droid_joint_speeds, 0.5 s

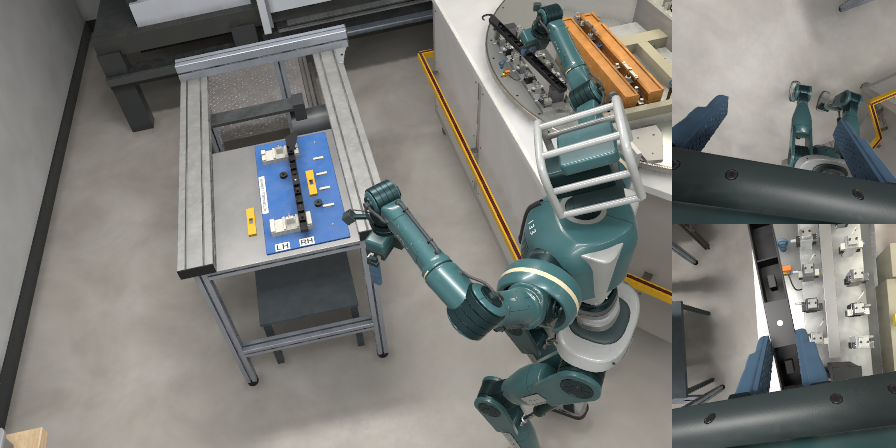R joints 88 71 -41 39 -130 88 -1, 432 -777 325, 36 -32 -88, -66 -75 0, 25. L joints -10 133 35 97 136 -101 29, 367 318 446, 0 0 -100, 0 -100 0, 110. Torso joints 384. Base. Camera -131 1066 1560, 44 -52 -73, -84 -52 -14

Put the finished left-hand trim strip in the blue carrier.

[0.00, 0.00, 0.00, 0.01, 0.00, 0.01, 0.01, 0.86, -0.01, -0.01, -0.01, -0.01, -0.01, 0.00, -0.01, 0.00, 0.000, 0.067, 0.036, 0.061]
